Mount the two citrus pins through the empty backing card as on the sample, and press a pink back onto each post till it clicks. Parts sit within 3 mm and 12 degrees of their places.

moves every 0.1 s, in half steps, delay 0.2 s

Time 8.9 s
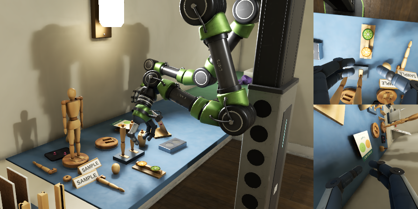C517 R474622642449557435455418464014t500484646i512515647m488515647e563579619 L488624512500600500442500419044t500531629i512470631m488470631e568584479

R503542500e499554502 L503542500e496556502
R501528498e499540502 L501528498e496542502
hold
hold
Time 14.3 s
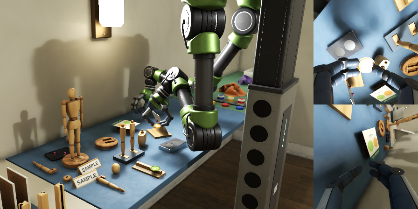C517 R473631642449557436455419464014t500484646i512515647m488515647e563589619 L498621564495600506401496486024t500521629i512479631m488481630e540601491

L364512595489546501500
L367522597492548501500
L379536605494552498500
L396546609497554497500
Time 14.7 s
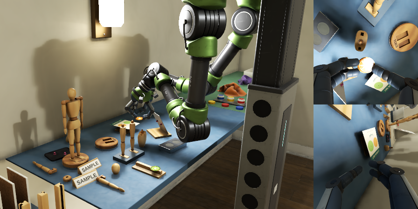C517 R473631642449557436455419464014t500484646i512515647m488515647e563589619 L477621581496600500401496511024t500521629i512479631m488481630e531601511

L424556606501552496500
L450560594504544495500
L475562568504530495500
L492556540503518497500
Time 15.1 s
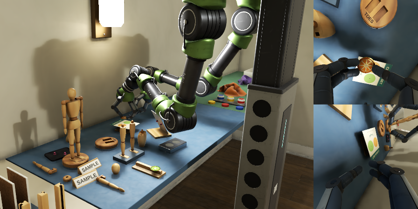C517 R473631642449557436455419464014t500484646i512515647m488515647e563589619 L460628598498600498408499539024t500521629i512479631m488481630e522597524

L502540517
L503522505503504500500
hold
hold
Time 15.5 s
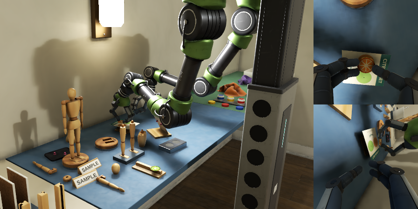C517 R474631642449557436455418464014t500484646i512515647m488515647e563589619 L458637605500600499413500549024t500521629i512479631m488481630e520597526

hold
hold
L503498497
hold
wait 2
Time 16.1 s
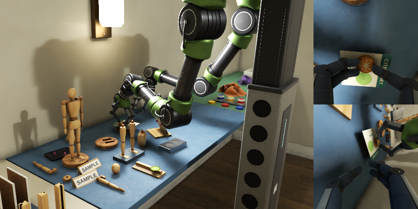C517 R473631642449557435455418464014t500484646i512515647m488515647e563589619 L458637605500600500413500549024t500521629i512479631m488481630e520597525

hold
L503500500500502500500
L503502500500504500500
L503506500
L503508500500504500500
hold
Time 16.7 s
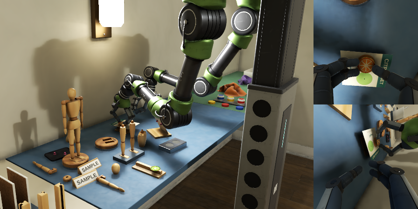C517 R473631642449557436455418464014t500484646i512515647m488515647e563589619 L458637606500600500413500550024t500521629i512479631m488481630e521597525

hold
Lt500497500i500502500m500502500
Lt500498500i500502500m500502500
Lt500497502i500504501m500504501
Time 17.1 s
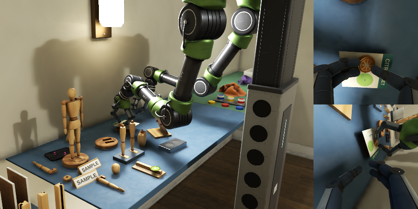C517 R473631642449557436455418464014t500484646i512515647m488515647e563589619 L459638606500600500414500551019t500518628i512481630m488482629e521597525

Lt500497502i500504501
Lt500497501i500504501m500504501
Lt500495500i500505500m500505500
Lt500495500i500505500m500505500
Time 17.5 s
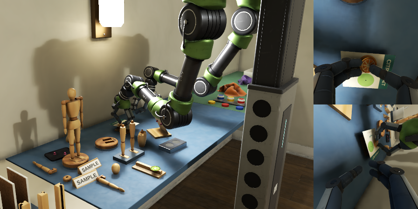C517 R473631642449557435455418464014t500484646i512515647m488515647e563589619 L459638606500600500414500551012t500515630i512485631m488486630e521597525

Lt500495500i500505500m500505500
Lt500495500i500505500m500505500
Lt500495500i500500499m500506499
Lt500499499i500501498m500501498
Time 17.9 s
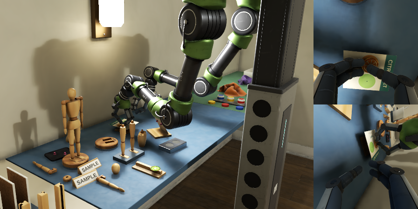C517 R474631642449557436455418464014t500484646i512515647m488515647e563589619 L459638606500600500414500551002t500509629i512490631m488490631e521597525

Lt500499498i500503497m500502497
hold
Lt500498499m500503498
L501498498t500501501i500501500m500501500
